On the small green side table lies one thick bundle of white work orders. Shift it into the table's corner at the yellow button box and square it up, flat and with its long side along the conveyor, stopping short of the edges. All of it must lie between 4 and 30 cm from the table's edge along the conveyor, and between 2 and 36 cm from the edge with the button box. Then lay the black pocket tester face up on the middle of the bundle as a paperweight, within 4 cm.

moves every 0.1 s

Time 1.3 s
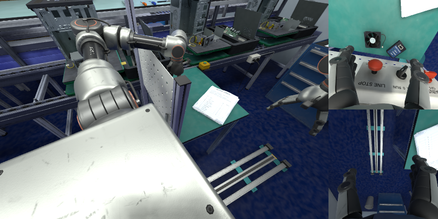C550 R628594323500600500451500587126t500425645i523574647m500574647r477574647e610547240 L517608394500600500550500413126t500576645i523426647m500426647r477426647e433540378 E560550

hold
R499500491 L500492500
R499500478 L500479500
R499500463 L500465499
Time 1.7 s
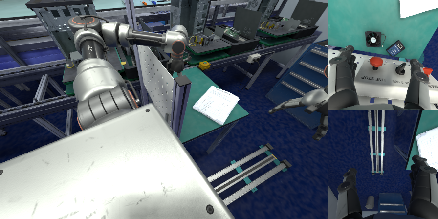C550 R628594317500600500451500587126t500425645i523574647m500574647r477574647e614548234 L517602394500600500550500413126t500576645i523426647m500426647r477426647e433538377 E560550

R498500452 L500455499
R497500447 L500450499
R497500446e523504446 L500450500e501489499
R497500446 L499450500e504469494
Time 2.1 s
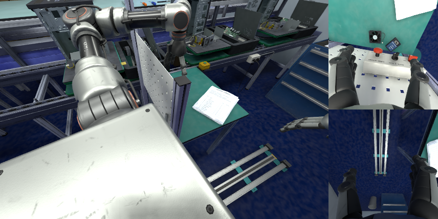C550 R626594294501600501451500587126t500425645i523574647m500574647r477574647e625551212 L517581394501600500549500413126t500576645i523426647m500426647r477426647e432533377 E560550

R497500446e515499447 L499450501
R498500445e512490447 L500448499
R498499445e508490446 L501448499e503478494
R497500452e504496453 L500451500e507466488
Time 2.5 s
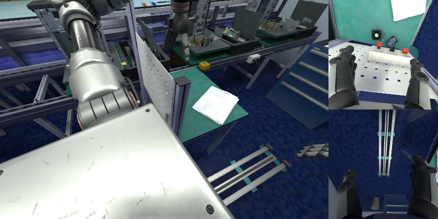C550 R625594271501600501451500587126t500425645i523574647m500574647r477574647e631549189 L517558394501600500549500413126t500576645i523426647m500426647r477426647e434517374 E560550

R498500462 L500454501e508461484
R499499475 L500460501
R500500489 L500473500
L500486501
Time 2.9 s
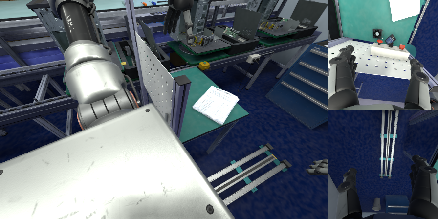C550 R624594262500600500451500587126t500425645i523574647m500574647r477574647e631549177 L517542394500600500549500413126t500576645i523426647m500426647r477426647e437504368 E560550

L500495502
hold
hold
hold
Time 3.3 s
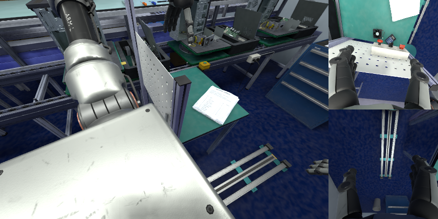C550 R624594262500600500451500587126t500425645i523574647m500574647r477574647e631549177 L517542394500600500549500413126t500576645i523426647m500426647r477426647e438503367 E560550

B501500502
B503500508
L500501501 B507499516
B511498525
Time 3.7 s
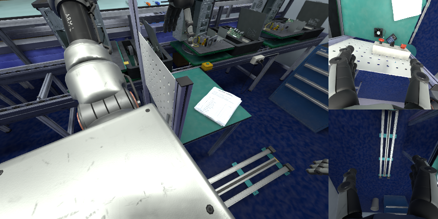C550 R625594262500600500451500587126t500425645i523574647m500574647r477574647e630549176 L517542394500600500549500413126t500576645i523426647m500426647r477426647e439503368 E560550

B514498533
B517498540
B521496547
B524494554
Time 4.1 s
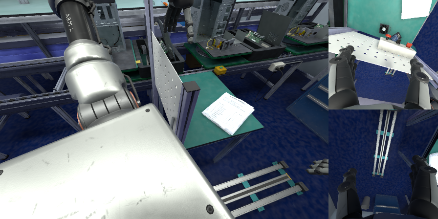C550 R625594262500600500451500587126t500425645i523574647m500574647r477574647e629549174 L517542394500600500549500413126t500576645i523426647m500426647r477426647e439503368 E560550

B527493560
B530491565
B532489569
B533486573
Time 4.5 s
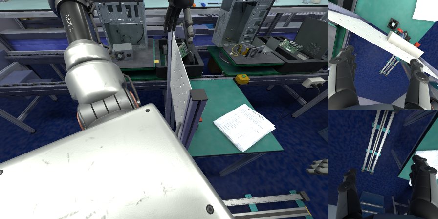C550 R624594262500600500451500587126t500425645i523574647m500574647r477574647e627549173 L517542394500600500550500413126t500576645i523426647m500426647r477426647e439503369 E560550

B534483577
B535480579
B535477581
B534475582
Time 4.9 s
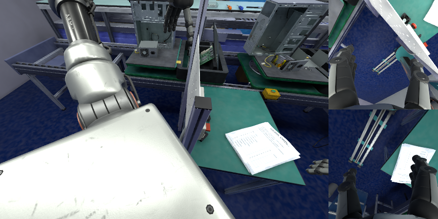C550 R624594262500600500451500587126t500425645i523574647m500574647r477574647e627549173 L517542394500600500550500413126t500576645i523426647m500426647r477426647e440503370 E560550

B533473582
B530472581
B527471579
B524471577
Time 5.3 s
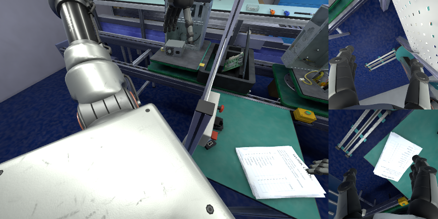C550 R624594262500600500451500587126t500425645i523574647m500574647r477574647e627549174 L517542394500600500550500413126t500576645i523426647m500426647r477426647e440503370 E560550

B521471573
B518471569
B515473565
B513475560
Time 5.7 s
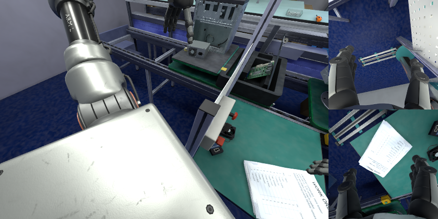C550 R624594262500600500451500587126t500425645i523574647m500574647r477574647e628549175 L517542394500600500550500413126t500576645i523426647m500426647r477426647e439503370 E560550

R499500500 B510478553
B507481546
B505484539
B504487532
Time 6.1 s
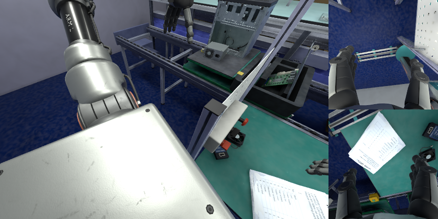C550 R624594262500600500451500587126t500425645i523574647m500574647r477574647e630549176 L517542394500600500550500413126t500576645i523426647m500426647r477426647e439503369 E560550

B503490525
B502493517
B501496508
hold
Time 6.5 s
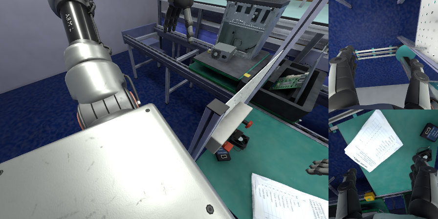C550 R624594262500600500451500587126t500425645i523574647m500574647r477574647e631549177 L517542394500600500549500413126t500576645i523426647m500426647r477426647e437503367 E560550

hold
hold
hold
E498500
E483499
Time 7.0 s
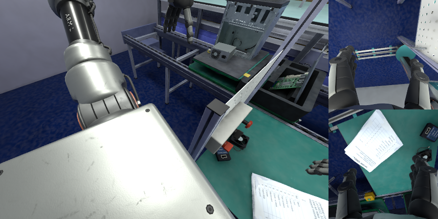C550 R624594262500600500450500587126t500425645i523574647m500574647r477574647e631549177 L516542394500600500550500413126t500576645i523426647m500426647r477426647e437503367 E560550

E456499
E424498
E393497
E369496
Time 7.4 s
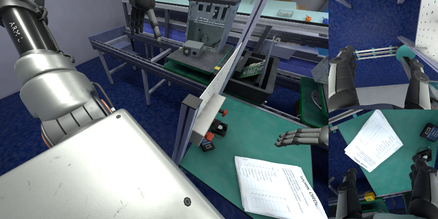C549 R613594294500600500429500570126t500425645i523574647m500574647r477574647e642549214 L473542392500600500571500430126t500576645i523426647m500426647r477426647e404503345 E544550

E354496
E349496
E355496
E372496
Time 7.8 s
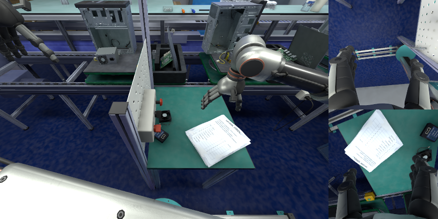C548 R555594349500600500401500514126t500425645i523574647m500574647r477574647e626549302 L384542344500600500599500486126t500576645i523426647m500426647r477426647e357503265 E508549

E399497
E433498
hold
hold
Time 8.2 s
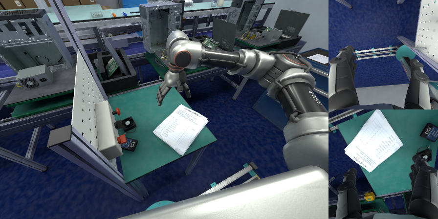C548 R511594361500600500402500478126t500425645i523574647m500574647r477574647e594549342 L353543296500600500598500522126t500576645i523426647m500426647r477426647e356504213 E487548

hold
hold
hold
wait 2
R508509495500496500500
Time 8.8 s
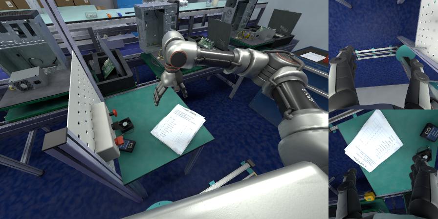C548 R509594361500600500403500476126t500425645i523574647m500574647r477574647e592549343 L352543294500600500597500524126t500576645i523426647m500426647r477426647e356504210 E486548

R517520489500491500500
R526529485500487500500
R531535482500484500500
R532537480500483500500
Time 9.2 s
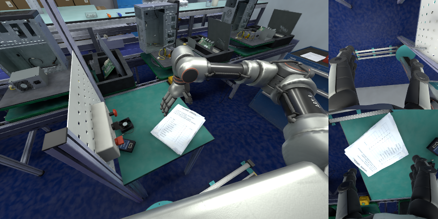C548 R518604356500600500408500462126t500425645i523574647m500574647r477574647e603556339 L352543294500600500597500524126t500576645i523426647m500426647r477426647e356504210 E486548

R532537480500483500500
R532537480500483500500
R532538480500483500500
R532538480500483500500
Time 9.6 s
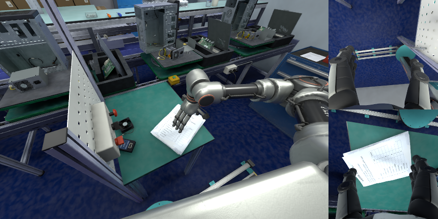C548 R534623346500600500423500437126t500425645i523574647m500574647r477574647e618564329 L352543294500600500597500524126t500576645i523426647m500426647r477426647e356504210 E486548

R532537480500483500500
R532536480500483500500
R531536481500483500500
R526531484500486499500e520502479
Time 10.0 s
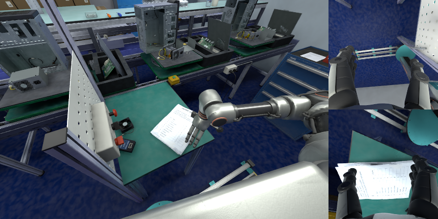C548 R547639337500600500442500419126t500425645i523574647m500574647r477574647e630569317 L352543294500600500597500524126t500576645i523426647m500426647r477426647e356504210 E486548

R520523487500489499500
R511512493500494500500
R504504498
hold
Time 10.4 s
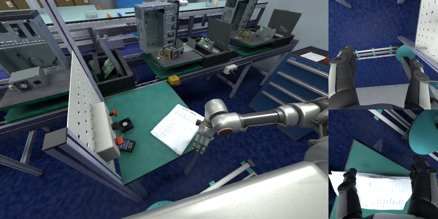C548 R553645333500600500451500413126t500425645i523574647m500574647r477574647e634569312 L352543294500600500597500524126t500576645i523426647m500426647r477426647e356504210 E486548

hold
R496511503
R493521506
R490520508
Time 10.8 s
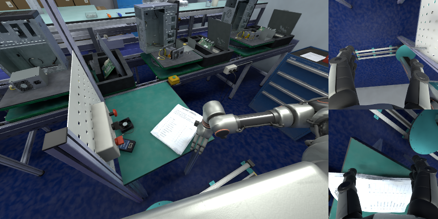C548 R551650335500600500450500413126t500425645i523574647m500574647r477574647e632571314 L352542294500600500597500524126t500576645i523426647m500426647r477426647e356504211 E486548

R487514510500501500500
R483507512500502500500
R480502513500503500500
R474500516500505500500
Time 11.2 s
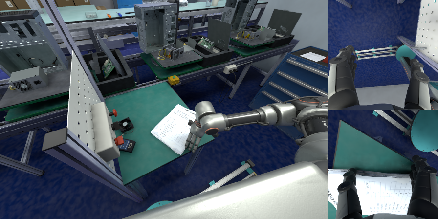C548 R546654339500600500449500414126t500425645i523574647m500574647r477574647e625575320 L352543294500600500597500524126t500576645i523426647m500426647r477426647e356504211 E486548

R467500520500507500500
R464502524501508500500
R464504526501509500500
R466503527500509500500
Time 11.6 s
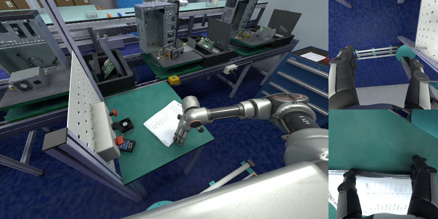C548 R530655349501600500438500421126t500425645i523574647m500574647r477575646e611579329 L352543294500600500597500524126t500576645i523426647m500426647r477426647e356504210 E486548

R467502528500508500500
R468501530500507500500
R468500531500507501500e464500516
R469501533501507501500
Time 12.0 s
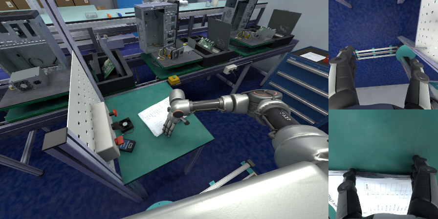C548 R516655362501600499429500429126t500424645i523574647m500574647r477574646e595581337 L352542294500600500597500524126t500576645i523426647m500426647r477426647e356504211 E486548

R471500534501507500500
R472500534501506500500
R473501535501505500500r500499501
R475500536501505501500
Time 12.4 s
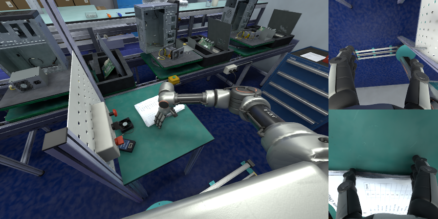C548 R503655377501600499423500436126t500424645i523574647m500574647r477575646e579581342 L352542294500600500597500524126t500576645i523426647m500426647r477426647e356504211 E486548

R476500537501506501500
R477500537501505500500r500498500
R479500535501504500500
R485501527501503500500
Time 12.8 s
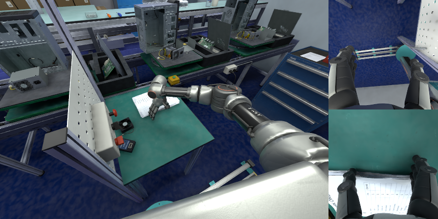C548 R493655393500600499418500442126t500424645i523574647m500574647r477573647e561580343 L352542294500600500597500524126t500576645i523426647m500426647r477426647e356504210 E486548

R491500517
R496500509
hold
hold
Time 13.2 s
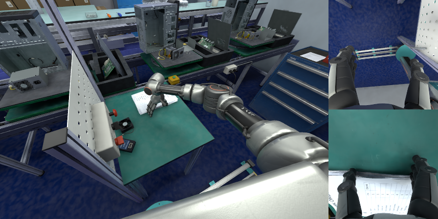C548 R491655398500600500418500443126t500424645i523574647m500574647r477573646e555580343 L352542294500600500597500524126t500576645i523426647m500426647r477426647e356504211 E486548

hold
Ri500502499r500502500
Ri500509496r500508497
Ri500514493r500517492
Ri500519489r500521488
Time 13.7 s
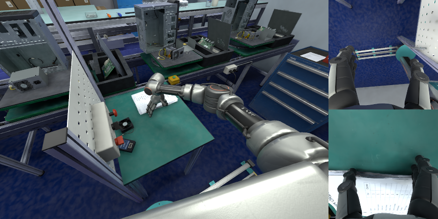C548 R491655398500600500418500443126t500424645i523582643m500574647r477581644e555580343 L352542294500600500597500524126t500576645i523426647m500426647r477426647e356504210 E486548

Ri500517489r500515491
Ri500513491r500512491
Ri500509493r500509493
Ri500506495
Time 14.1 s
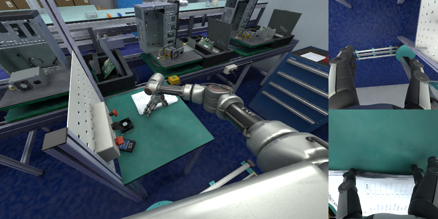C548 R491655398500600500418500443126t500425645i523598633m500574647r477598633e555580343 L352542294500600500597500524126t500576645i523426647m500426647r477426647e356504210 E486548

hold
R500494497t500505500m500494500
R501483491t500511500m500489500e512490505
R497478483501498502500t500511500m500488500
